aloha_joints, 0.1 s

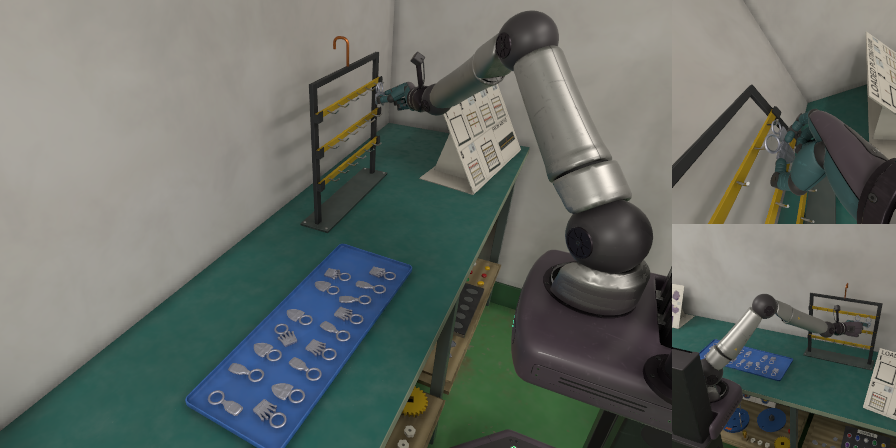R joints 43 48 -3 75 -18 -19 96, 654 -509 1084, 95 -2 -32, -2 -100 0, 17, tips 17 25 107, 17 67 108, 6 45 63, -10 43 56, -22 42 51. Torso joints 675. Base. Camera 148 719 1496, 40 -74 -54, -89 -46 -1
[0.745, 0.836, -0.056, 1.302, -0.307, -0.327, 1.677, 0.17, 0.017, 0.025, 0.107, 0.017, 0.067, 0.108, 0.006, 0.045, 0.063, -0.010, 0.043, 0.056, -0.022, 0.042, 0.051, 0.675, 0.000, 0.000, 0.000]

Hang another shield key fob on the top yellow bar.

[0.749, 0.842, -0.046, 1.289, -0.315, -0.318, 1.682, 0.02, 0.017, 0.037, 0.102, 0.019, 0.056, 0.103, 0.006, 0.045, 0.063, -0.010, 0.043, 0.057, -0.021, 0.042, 0.051, 0.675, 0.000, 0.000, 0.000]
